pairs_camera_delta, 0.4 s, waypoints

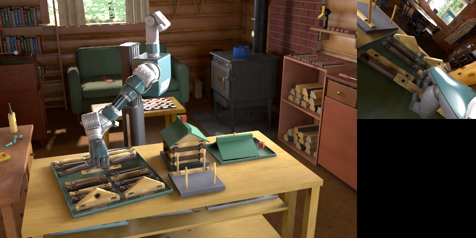R -316 219 1675, 2 94 34, 42 30 -86, 8, tips 18 30 106, 18 63 107, 6 44 65, -10 42 58, -22 41 52. Base. Camera 810, -2 -94 -34

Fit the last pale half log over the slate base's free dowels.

position x=+147 y=-19 z=-42 rotation rx=+0.0 ry=+2.9 rz=+0.4 grip=-8 thumb thumb_x=+0 thumb_y=+2 thumb_z=-1 index index_x=+0 index_y=-4 index_z=-1 middle middle_x=+0 middle_y=+0 middle_z=+0 ring ring_x=+0 ring_y=+0 ring_z=+0 little little_x=+0 little_y=+0 little_z=+0 | base forward=+0 left=+0 turn_left=+0.0
